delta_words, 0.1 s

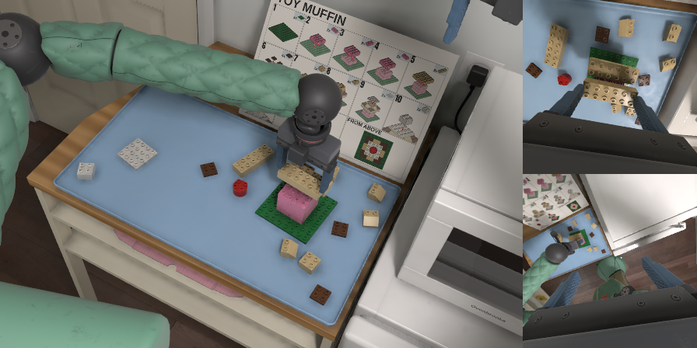R 316 498 578, 0 100 0, 79 0 -62, 110. L 129 952 728, -1 100 0, 82 0 -58, 89. Camera 1079, 4 79 61, 100 -5 0

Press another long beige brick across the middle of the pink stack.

R right 0 L down 12 away 1 tipaway 0 close 12
